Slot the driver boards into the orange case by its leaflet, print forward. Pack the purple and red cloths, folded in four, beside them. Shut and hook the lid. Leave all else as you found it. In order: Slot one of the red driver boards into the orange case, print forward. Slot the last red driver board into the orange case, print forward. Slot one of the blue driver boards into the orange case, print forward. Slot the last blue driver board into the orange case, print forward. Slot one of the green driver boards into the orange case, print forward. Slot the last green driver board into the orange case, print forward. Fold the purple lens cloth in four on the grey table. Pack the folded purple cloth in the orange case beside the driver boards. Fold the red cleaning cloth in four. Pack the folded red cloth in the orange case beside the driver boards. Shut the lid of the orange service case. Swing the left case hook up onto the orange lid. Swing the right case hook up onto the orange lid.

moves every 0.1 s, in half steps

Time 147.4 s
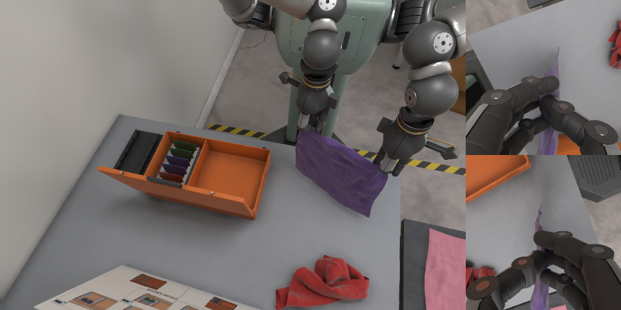C556 R535663378500600500563500577000t500495643i523500644m500511648r477502644e477579427 L575664344500600501436501423000t500506645i523505644m500490649r477503645e635582388

R512498517500524498500e501504496 L483498486500522502500
R512498517502524499500e501504494 L483496486500524502500
R512496517502522500500 L482496488498524500500
R513498515500520500500 L484496490498520500500
R509500512500514500500 L491498496500512500500
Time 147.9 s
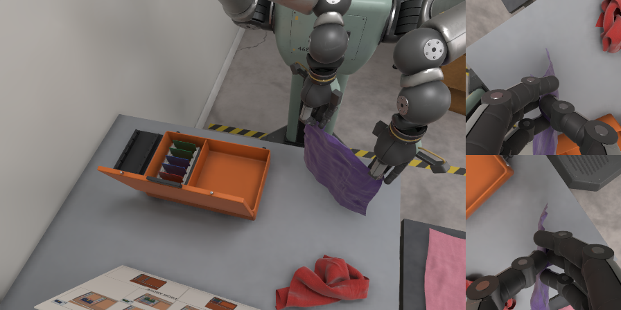C556 R538663382500600500578500562000t500495643i523500644m500511648r477502644e477580426 L570663339500600500421500438000t500506645i523505644m500490649r477503645e629581387

hold
R500498502
L500498502
hold
R501498504500502500500 L496498499500504500500
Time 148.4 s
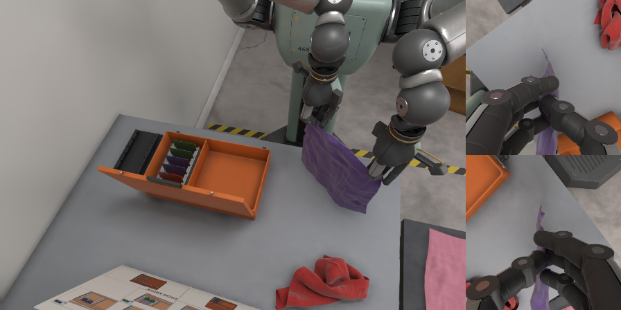C556 R539663382500600500580500560000t500495643i523500644m500511648r477502644e477580426 L570663339500600500420500440000t500506645i523505644m500490649r477503645e628581387

R508498508500512500500 L491498496500512500500
R513498513500520500500e509494506 L483498492500520500500
R515496514500522500500e512488511 L479496491500522500500
R517496514500522498500e509492504 L481496494500522500500
R518498512500524498500 L481498494498524500500
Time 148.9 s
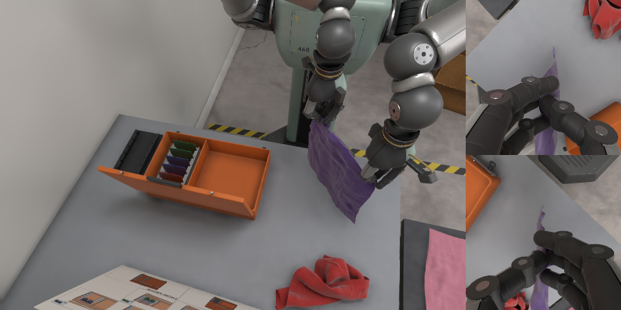C556 R542662385500600500589500546000t500495643i523500644m500511648r477502644e479578427 L566663337500600501411501454000t500506645i523505644m500490649r477503645e623580387

R518498512500524500500 L479498493498524500500
R518498510500524500500 L479498493500522500500
R518498510500522500500 L479498495500522502500
R519498508500522500500 L478498497500524502500
R519498508500524500500 L480498497500524500500
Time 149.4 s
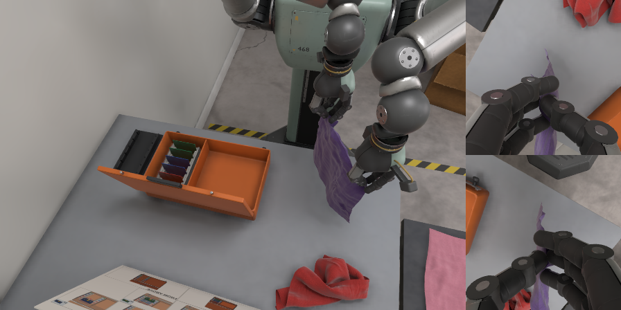C556 R547662386500600500597500526000t500495643i523500644m500511648r477502644e482579425 L560663335500600500403500475000t500506645i523505644m500490649r477503645e617580387

R519498506500524500500 L480498497500522500500
R521498507500524498500 L478498499500522500500
R521498505500522498500e515502495 L478496499500522500500e477506495
R519498505500522500500e521492505 L477496501500524500500e479512491
R521498505500522500500e523488507 L479498501500524500500
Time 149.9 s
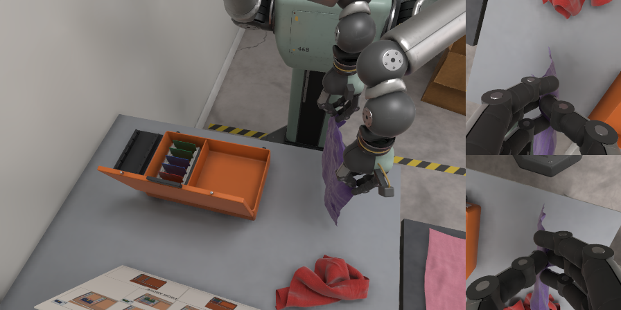C556 R553662387500600500600500504000t500495643i523500644m500511648r477502644e486579424 L555662334500600500400500496000t500506645i523505644m500490649r477502645e611581386

R520498503500524500500e518496500 L481498504500522500500
R520498503500522500500 L479498503500522502500
R518498502500522500500 L479498503500522502500
R516498500500520500500 L481498504498520500500
R516498500500516498500 L485498505498516500500
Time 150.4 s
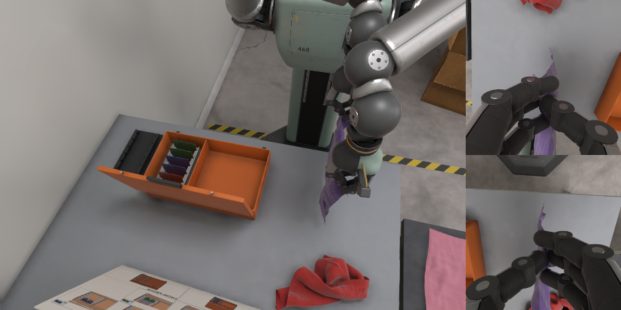C556 R558662387500600500599500483000t500495643i523500644m500511648r477502644e491579423 L549662334500600500401500517000t500506645i523505644m500490649r477502645e606581387

R514498501500514498500 L486498505500514500500
R512498501500512500500 L489498504500512500500
R508498500500510500500 L491500504500510500500
R506498501500508500500 L493498503500506500500e494508492
R503500503 L495498503500504500500e496512489
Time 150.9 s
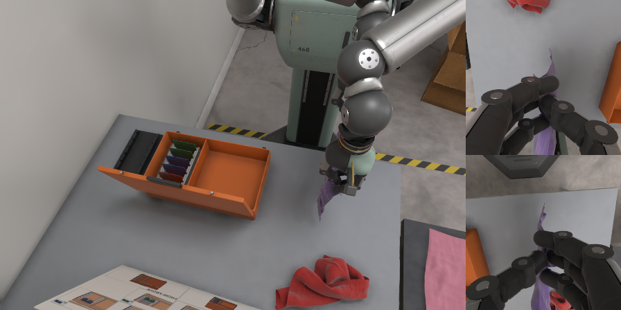C556 R561662386500600500596500472000t500495643i523500644m500511648r477502644e494580422 L546662335500600500404500528000t500506645i523505644m500490649r477502645e604581387

R503500503500502500500 Le498510491
hold
hold
hold
hold
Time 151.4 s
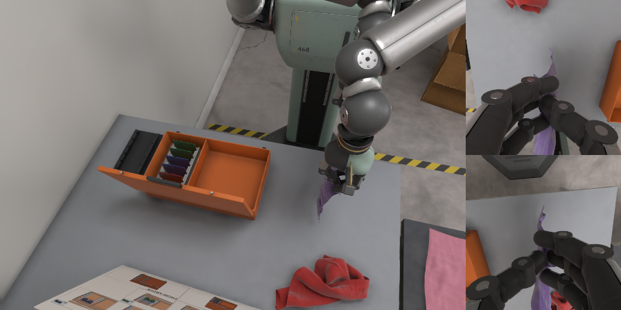C556 R561662386500600500596500471000t500495643i523500644m500511648r477502644e494580421 L546662335500600500404500529000t500506645i523505644m500490649r477502645e604582386

hold
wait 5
R503502503 L504500501
R508508502 L508500500
R515518499 L513502497
R519526498 L518506494
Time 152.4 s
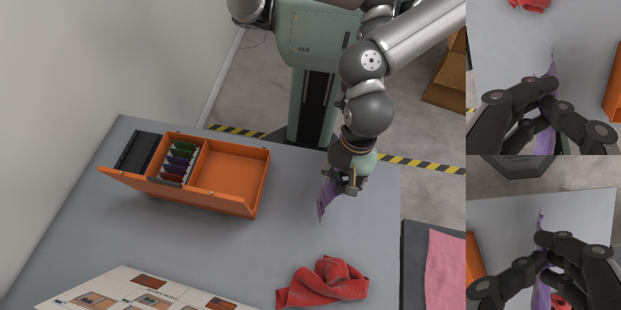C556 R563665386500600500596500471000t500495643i523500644m500511648r477502644e495581420 L548663334500600500404500529000t500506645i523505644m500490649r477502645e605582386

R517534498 L515512495
R510536500 L511516498r500504498
R496536507 L498522501
R483534510e480514489 L482528506
R474534513e473512492 L473530510
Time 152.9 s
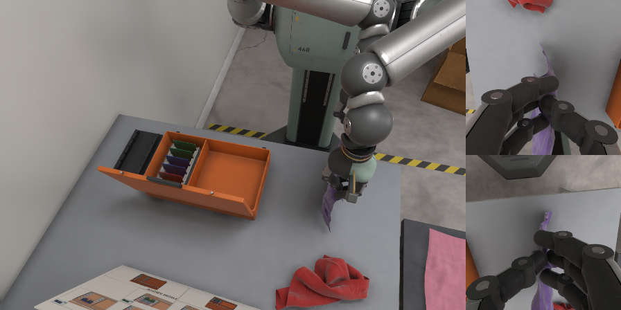C556 R563674386500600500596500471000t500495643i523500644m500511648r477502644e496585416 L548669334500600500404500529000t500506645i523505644m500490649r477501646e606584383

R472532514 L471528510
R472530514 L471528510
R472530514 L471528510
R470530514 L471528512
R470530514 L469526511
